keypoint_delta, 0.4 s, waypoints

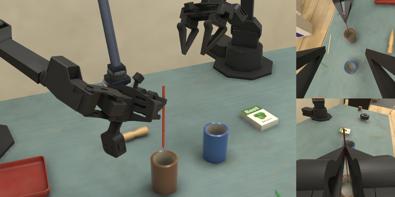R 17 510 819, 70 41 58, 68 -15 -71, 1. L 96 431 918, -29 78 -55, -55 34 76, 66. Camera 734, -1 52 85, 100 3 0

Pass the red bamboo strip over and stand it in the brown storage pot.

R500549490503501497497503503 L502500500497498500498499499
